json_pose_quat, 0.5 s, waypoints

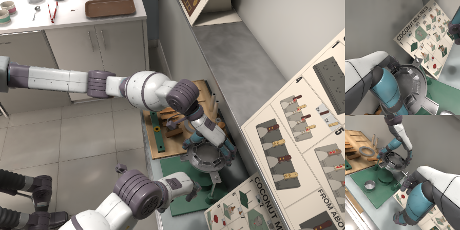R 725 -382 243, 0 0 -100, 94 34 0, 65, tips 21 15 153, 30 100 155, 6 101 154. L 885 -224 203, -2 -5 -100, -82 57 -1, 119, tips 22 26 145, 29 -138 148, 5 -136 152. Base. Camera 633 -705 1027, 16 63 -76, 98 -22 2
{"right": {"position": [0.725, -0.382, 0.243], "rotation": [0.001, -0.574, -0.819, 0.000], "gripper": 0.065, "thumb": [0.021, 0.015, 0.153], "index": [0.030, 0.100, 0.155], "middle": [0.006, 0.101, 0.154]}, "left": {"position": [0.885, -0.224, 0.203], "rotation": [0.022, 0.461, -0.887, 0.019], "gripper": 0.119, "thumb": [0.022, 0.026, 0.145], "index": [0.029, -0.138, 0.148], "middle": [0.005, -0.136, 0.152]}, "base": [0.000, 0.000, 0.000]}

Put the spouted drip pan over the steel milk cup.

{"right": {"position": [0.724, -0.382, 0.243], "gripper": 0.066, "thumb": [0.021, 0.014, 0.153]}, "left": {"position": [0.883, -0.224, 0.166], "thumb": [0.020, 0.019, 0.148], "index": [0.028, -0.127, 0.152], "middle": [0.006, -0.126, 0.153]}}
